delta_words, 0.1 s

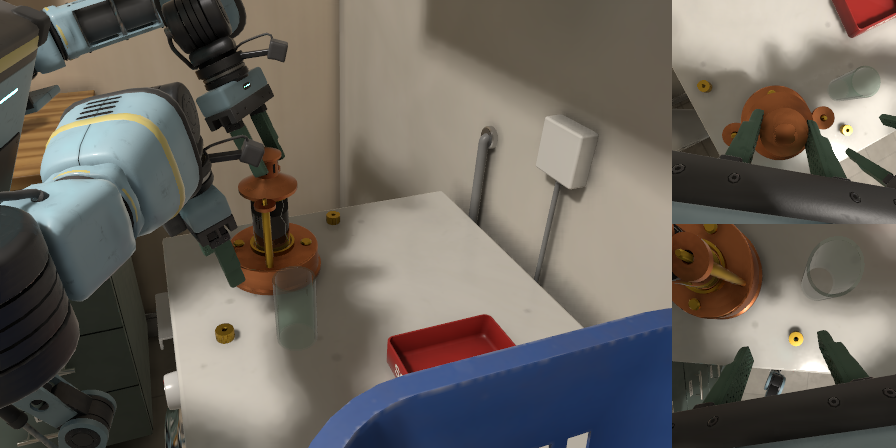R -152 419 592, 18 97 14, 56 1 -83, 72. L -102 345 738, 39 91 -15, -35 0 -94, 45. Base. Camera 537, 0 52 85, 100 1 0

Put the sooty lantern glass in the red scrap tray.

R right 3 up 46 away 12 tipaway 6 ccw 4 tipright 8 L up 2 close 9 B500500500
